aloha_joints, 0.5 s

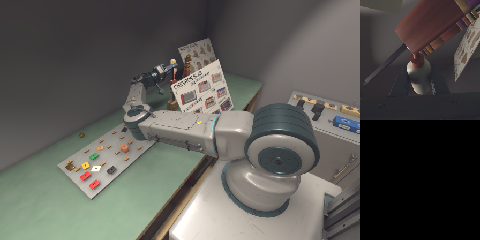R joints -13 108 -96 59 4 62 48, 632 -392 232, -27 -94 19, 55 -31 -78, 31. Torso joints 585. Base. Camera 82 300 562, 46 -63 -62, -80 -60 1
[-0.219, 1.877, -1.683, 1.024, 0.062, 1.076, 0.839, 0.28, 0.585, 0.000, 0.000, 0.000]

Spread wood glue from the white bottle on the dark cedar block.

[-0.234, 1.869, -1.655, 1.044, 0.033, 1.068, 0.858, 0.24, 0.586, 0.000, 0.000, 0.000]
